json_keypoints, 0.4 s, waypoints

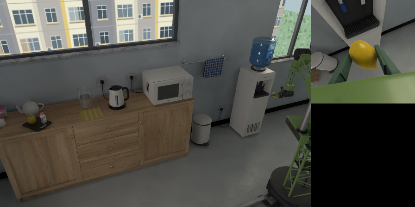R 894 51 143, 80 21 -56, 26 -97 0, 62. Base. Camera -1828 1350 1568, 86 4 -51, 6 -100 1
{"arm": {"points": [797.5, 25.8, 210.3, 883.1, 90.8, 143.2, 904.2, 11.9, 143.2]}, "base": [0.0, 0.0, 0.000]}

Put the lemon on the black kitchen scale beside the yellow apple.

{"arm": {"points": [797.4, 26.3, 210.7, 883.7, 88.6, 143.7, 903.3, 15.2, 143.7]}, "base": [-11.6, 25.7, 0.019]}
